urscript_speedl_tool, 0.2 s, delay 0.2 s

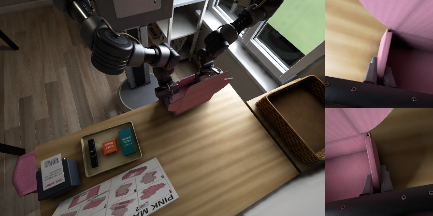R 67 696 356, 20 90 -40, -89 0 -46, 9. L 270 691 455, 18 92 -36, -89 0 -45, 9. Base. Camera 720, 4 90 44, 100 -4 0

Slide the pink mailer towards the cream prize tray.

speedl(in_tool([0.000, 0.000, 0.000, 0.00, 0.00, 0.00]), a=5) # right
rq_move(255) # right
speedl(in_tool([-0.013, 0.000, 0.023, 0.01, 0.22, -0.01]), a=5) # left
rq_move(238) # left
set_base([0.000, 0.000, 0.00])
